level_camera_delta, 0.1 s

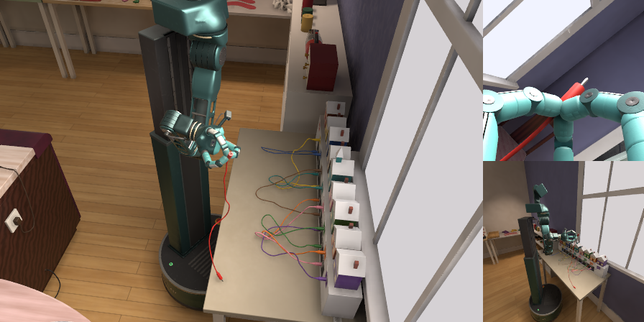R -22 717 801, 52 -15 -84, -82 -37 -44, 1, tips 0 -10 137, 5 3 134, -9 5 137. Base. Camera 1309, 1 67 74, 100 -2 0

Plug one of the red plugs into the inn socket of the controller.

R549519546510484488499t500510492i490494492m514492488 B500500500
